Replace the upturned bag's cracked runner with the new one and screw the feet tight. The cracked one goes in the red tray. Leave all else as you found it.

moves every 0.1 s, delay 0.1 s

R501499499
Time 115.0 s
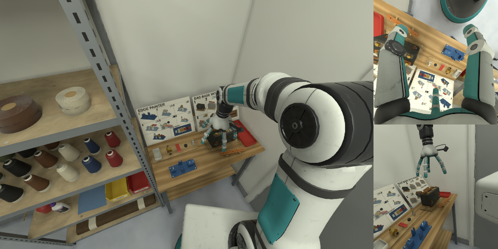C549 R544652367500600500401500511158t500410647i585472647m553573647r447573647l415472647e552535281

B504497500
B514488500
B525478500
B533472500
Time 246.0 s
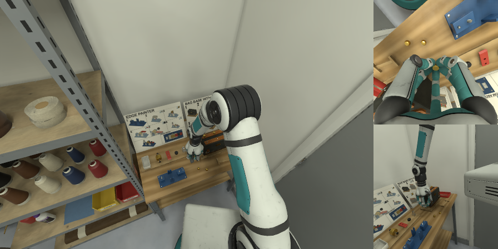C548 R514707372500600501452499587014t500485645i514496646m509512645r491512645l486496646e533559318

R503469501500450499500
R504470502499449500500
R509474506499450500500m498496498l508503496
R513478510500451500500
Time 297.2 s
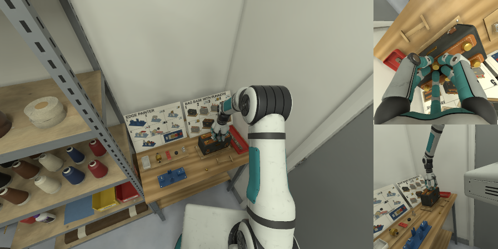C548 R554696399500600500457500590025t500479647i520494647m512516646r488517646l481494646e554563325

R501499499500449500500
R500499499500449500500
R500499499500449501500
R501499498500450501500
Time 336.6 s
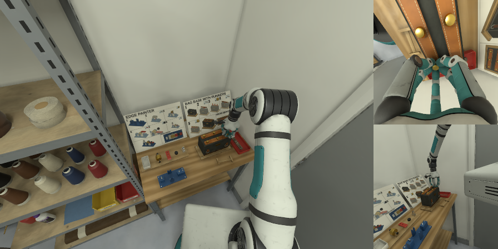C548 R571696406500600500584500554014t500485646i514495645m509512646r491512646l486495645e562568328

R501499499501552500500
R500498499501552500500i496501498r503494496
R500498499500552500500
R500499499500552500500
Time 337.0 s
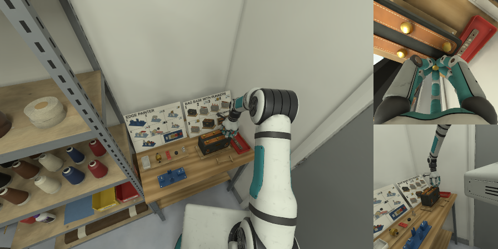C548 R571696406500600500598500479013t500485646i514495645m509512646r491512646l486495645e562568328

R500499499500552500500
R500498499500552500500
R501498499500552500500
R501498499500551500500
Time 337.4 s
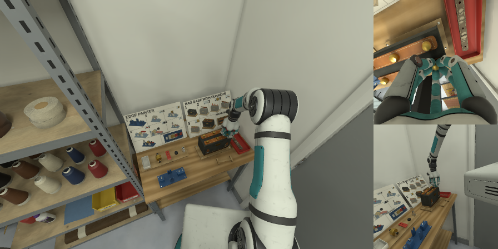C548 R571696406500600500554500416013t500485646i514495645m509512646r491512646l486495645e562568328

R500499499500538500500
R500499499500517500500
hold
hold
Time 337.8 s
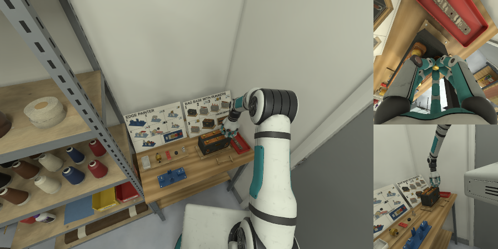C548 R571696406500600500512500401013t500485646i514495645m509512646r491512646l486495645e562568328

Ri498500499m497498498r502495497l503501498
R501498499501498500500t500501500i499500500m499499500r501499500l501500500
R501498499501493500500t500499500i501500500m500501500r500501500l499500500
R501499499500485500500
R500499499500470500500t500499500m501501500r499500500l499500500
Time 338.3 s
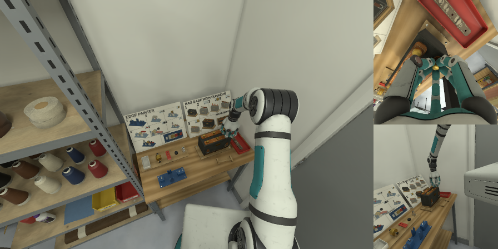C548 R571696406500600500517500402015t500484646i515495646m509513646r491513647l485495646e562568328

R500499499500456500500t500499500i501499500r499501500l499499500
R501499499500450500500t500497500i502499500m502501499r499502499l498499500
R501499499500449500500i502499500
R501499498500449500500i501500500l499500500
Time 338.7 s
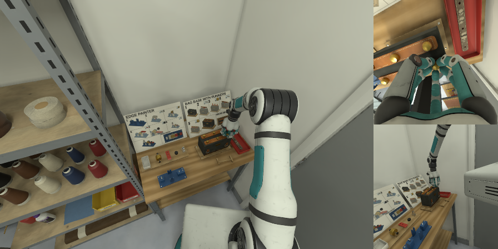C548 R571696406500600500569500428018t500483646i516495645m510514646r490514646l484494645e562568328

R501499498500449500500i502500501m501502501r499502501l499500501
R501499499500449500500t500499500i502499501m501502501r499502501l498500501
R501499499500449500500
R501499499500450500500
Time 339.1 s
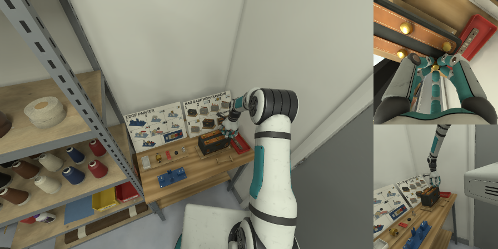C548 R571696406500600500600500497022t500481646i518494646m511515646r489516646l482494646e562568328

R500499499500450500500r499501500l499500500
R500499499500449500500i501500500
R501499499500449500500m500501500
R501499499500449500500
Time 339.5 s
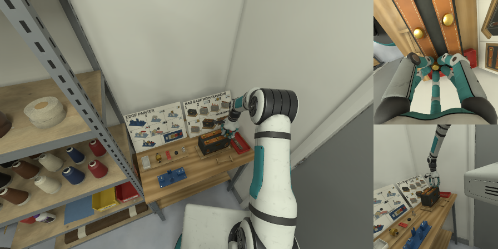C548 R571696406500600500574500567024t500480646i519494646m512516646r488517646l481494646e562568328

R501499499500449500500
R501499498500449500500
R501499498500450500500
R500499499500450500500
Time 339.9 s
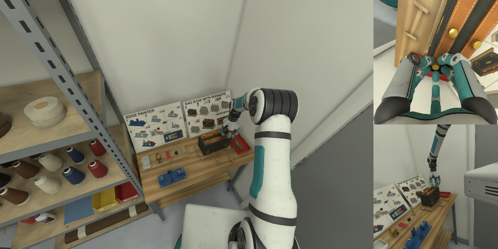C548 R571696406500600500506500600025t500480646i519494646m512517646r488517646l481494646e562568328

R500499499500449500500
R501499499500449500500
R501499499500449500500
R501499499500449500500
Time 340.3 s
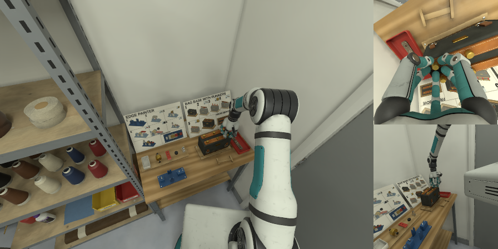C548 R571696406500600500435500576025t500480646i519494646m512517646r488517646l481494646e562568328

R500499499500449500500
R501499499500449500500
R501499499500450500500
R501499499500450500500
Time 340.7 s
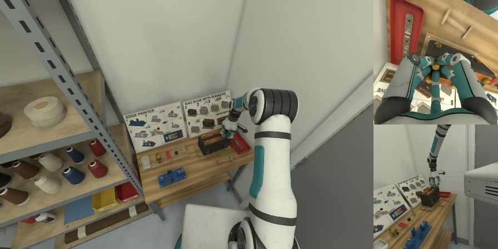C548 R571696406500600500400500509025t500480646i519494646m512517646r488517646l481494646e562568328

R500499499501449500500
R500499499501449500500
R501499498500449500500
R501499498500449500500
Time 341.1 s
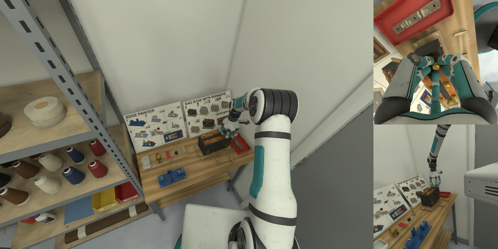C548 R571696406500600500422500437025t500480646i519494646m512517646r488517646l481494646e562568328

R501499499500463500500
R501499499500484500500
R500499499500496500500
hold
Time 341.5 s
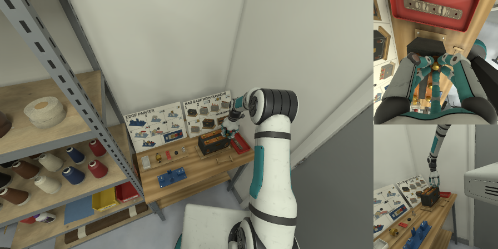C548 R571696406500600500464500407025t500480646i519494646m512517646r488517646l481494646e562568328

Rt500499500
R501499499t500503500i497501500m498497500r502497500l503501500
R501499499501501500500i496501500m498496500l504501500
Rt500504500m498496500r502496500
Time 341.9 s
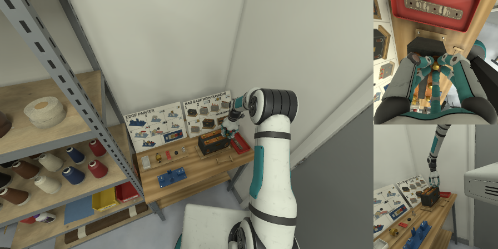C548 R571696406500600500465500406022t500481646i518494646m511516646r489516646l482494646e562568328

R501499499500502500500t500504500i496501500m497496500r503496500l504501500
R501499499500514500500t500501500i498501499m499498499r501498499l502501499
R501499499500534500500t500503498i494502497m496495496r504495497l506502497
R501499499500546500500
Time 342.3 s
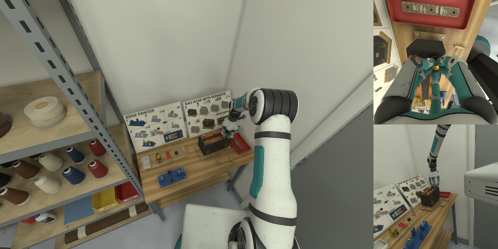C548 R571696406500600500450500414016t500484646i515495646m510512647r491513646l485495646e562568328

R501499499500549500500t500503498i495502497m495495497r503495497l506501497
R501499499500550500500
R501499499500550500500l506501497
R501499499500550500500
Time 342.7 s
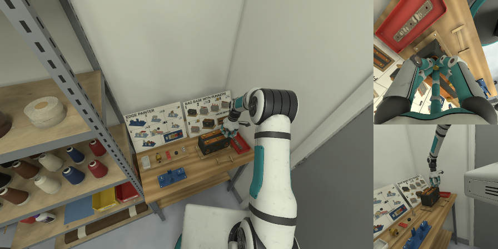C548 R571696406500600500404500471013t500485645i513495645m509511646r492512646l486496646e562568328

R501499499500550500500
R501499499501549500500i496503498
R501499499501549500500
R501499499500550500500
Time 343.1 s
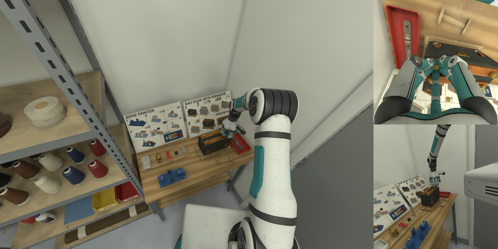C548 R571696406500600500410500544013t500486645i514495645m509511646r492512645l486496646e562568328

R501500499500550501500
R501500499500550500500i495502497
R501499499500550500500m496496497
R500499499500550500500
